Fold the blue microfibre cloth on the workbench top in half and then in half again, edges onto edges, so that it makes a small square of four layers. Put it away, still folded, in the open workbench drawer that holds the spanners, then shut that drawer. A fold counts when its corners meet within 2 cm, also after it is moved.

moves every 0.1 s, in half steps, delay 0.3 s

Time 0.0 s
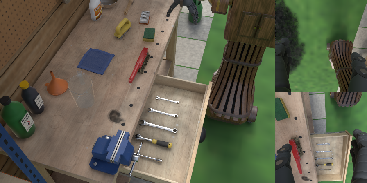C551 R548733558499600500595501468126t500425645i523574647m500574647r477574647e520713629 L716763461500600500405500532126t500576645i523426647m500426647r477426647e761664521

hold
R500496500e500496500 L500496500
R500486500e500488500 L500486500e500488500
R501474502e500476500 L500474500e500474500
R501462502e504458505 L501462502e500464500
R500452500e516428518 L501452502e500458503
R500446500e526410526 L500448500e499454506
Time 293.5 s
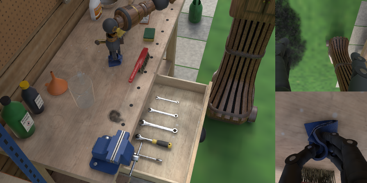C551 R456783541499599510493490599009t500489646i523509647m500515648r477509646e521731590 L716723461500600500405500532126t500576645i523426647m500426647r477426647e761623521

R501516492511500502500
R501514492511500502500
R501512492510500500500
R501510494508500501500
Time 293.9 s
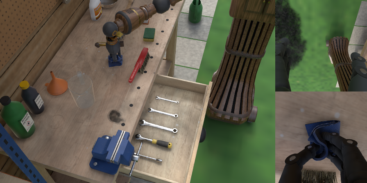C551 R456785540499599515493485599009t500489646i523509647m500515648r477509646e523732585 L716723461500600500405500532126t500576645i523426647m500426647r477426647e761623521

R501510494507500503500
hold
R500504500502500499500
hold
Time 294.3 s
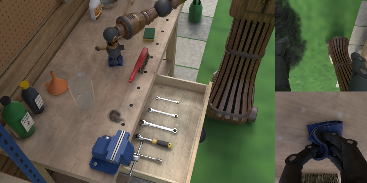C551 R456788539498597523494477597009t500490646i523509647m500516648r477509646e524733578 L716723461500600500405500532126t500576645i523426647m500426647r477426647e761623521

R500502500500500500500
hold
hold
hold
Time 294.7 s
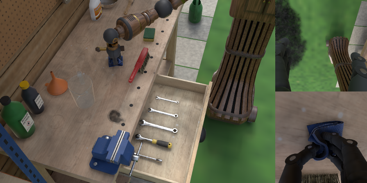C551 R456788538499597524494476597009t500490646i523509647m500516648r477509646e525733576 L716723461500600500405500532126t500576645i523426647m500426647r477426647e761623521

Rt500503497i500501499m500496498r500502500
Rt500491499i500512500m500505499r500512501
Rt500480500i500518500m500513499r500519501
Rt500479499i500520500m500515499r500520500
Rt500482500i500518500m500514499r500518500
Rt500491499i500514499m500508499r500513499
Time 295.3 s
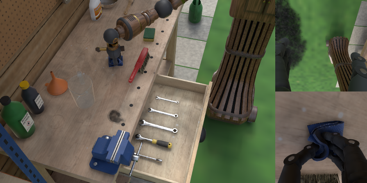C551 R456788538498597524494476597014t500486645i523513646m500518647r477514646e525733576 L716723461500600500405500532126t500576645i523426647m500426647r477426647e761623521

Ri500510499m500502500r500509499
Ri500502500m500499500r500501500
Ri500497500r500497500
R499498498i500495501r500495501
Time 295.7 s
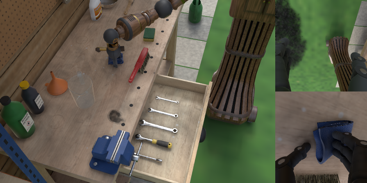C551 R456789538498597524494476597047t500468645i523533646m500533646r477534646e525734576 L716723461500600500405500532126t500576645i523426647m500426647r477426647e761623521

R500498497m500499500
R502500496497500500500
R502500496r500499500
R499498496
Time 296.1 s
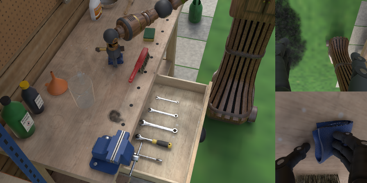C551 R456788538498597524494476597047t500467645i523533646m500532647r477532647e525733576 L716723461500600500405500532126t500576645i523426647m500426647r477426647e761623521

R500498493
R501498494
R501496494498500501500
R499494496
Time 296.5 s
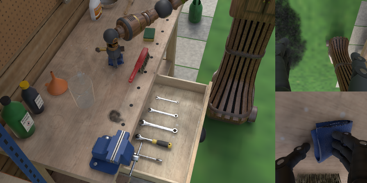C551 R456788537499597523494477597046t500467645i523531647m500531647r477531647e525733576 L716723461500600500405500532126t500576645i523426647m500426647r477426647e761623521

R500492497
R500490497499500498500
R500488497
R502488499
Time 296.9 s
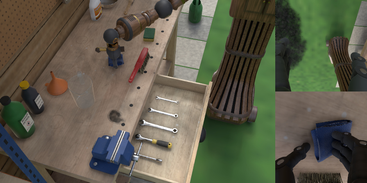C551 R456788536498597522494478597046t500467645i523531647m500531647r477531647e525733575 L716723461500600500405500532126t500576645i523426647m500426647r477426647e761623521

R500490500498500501500
R498492501
hold
R501498502
